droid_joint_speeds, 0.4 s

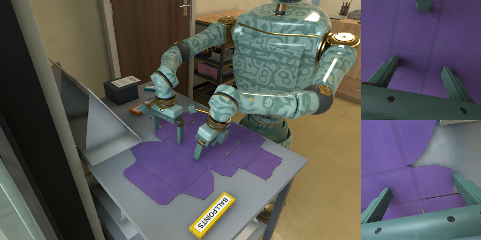R joints 95 12 -77 51 113 -111 74, 668 -114 14, 0 4 -100, 1 -100 -4, 110. L joints 89 9 -66 57 110 -107 -14, 650 42 17, 0 -25 -97, -100 0 0, 79. Torso joints 189. Base. Camera 1159 381 534, -62 -55 -55, -66 75 0

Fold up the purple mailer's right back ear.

[0.02, 0.00, 0.01, 0.01, 0.04, -0.03, 0.04, 0.00, 0.00, 0.01, 0.00, 0.01, 0.00, 0.00, 0.00, 0.28, 0.000, 0.000, 0.000, 0.000]
